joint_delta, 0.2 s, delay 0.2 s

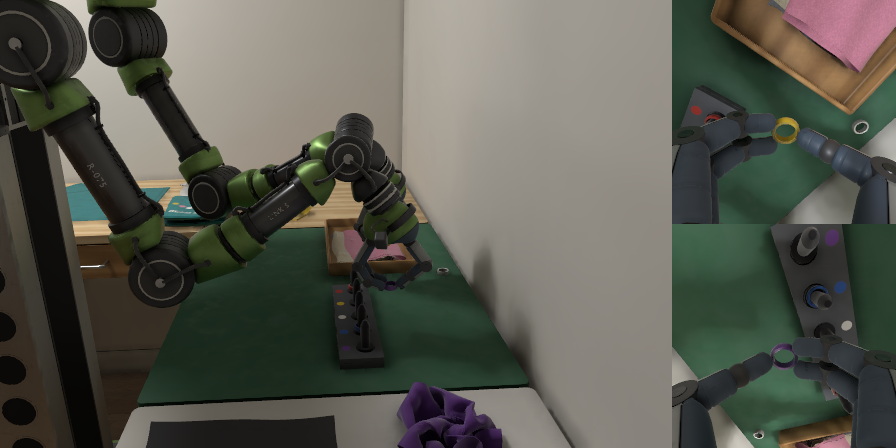R joints -7 15 109 -13 -86 -163, 587 -187 85, 0 0 -100, -97 24 0, 17, tips 0 -18 129, 12 16 131, -12 15 130. L joints -27 26 94 -32 -93 -134, 603 16 86, 1 0 -100, 88 47 0, 17, tips 0 20 129, 12 -15 131, -12 -13 131. Torso joints 554. Base. Camera 465 -1064 509, 3 94 -33, 100 -4 -2

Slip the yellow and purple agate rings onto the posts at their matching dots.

R548470544514490473485t500503499i500497499m500498499 L443487524550533413485t500496499i500504498m500501499 B500500500
